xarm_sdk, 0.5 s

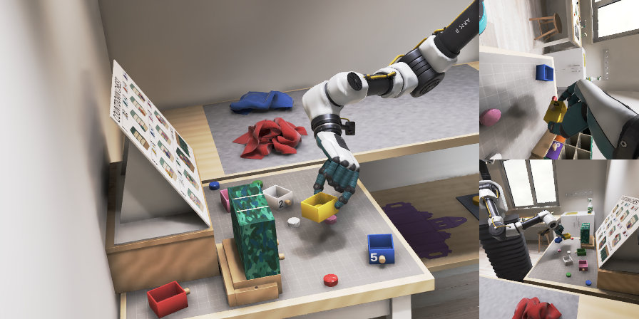R 491 -343 101, 59 -2 -80, 4 100 0, 29, tips 15 15 124, 14 74 125, 6 45 63, -10 43 56, -22 42 51. Base. Camera 1444 540 772, -58 -71 -40, -74 67 -11
arm.set_servo_cartesian([490.9, -343.0, 101.2, -180.0, 36.5, 177.9])
arm.set_gripper_position(257)
arm.move_thumb(15.1, 15.1, 124.3)
arm.move_index(14.5, 73.7, 125.0)
arm.move_middle(6.1, 44.6, 62.8)
arm.move_ring(-10.1, 43.3, 55.7)
arm.move_little(-22.1, 42.3, 50.8)
base.move(0.0, 0.0, 0.0)

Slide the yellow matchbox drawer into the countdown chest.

arm.set_servo_cartesian([542.3, -299.5, 108.9, -179.7, 37.4, 164.6])
arm.set_gripper_position(120)
arm.move_thumb(16.1, 33.6, 121.3)
arm.move_index(16.7, 56.9, 121.2)
arm.move_middle(6.1, 44.6, 62.7)
arm.move_ring(-10.2, 43.5, 55.6)
arm.move_little(-21.7, 42.3, 50.7)
base.move(0.1, 0.0, 0.0)
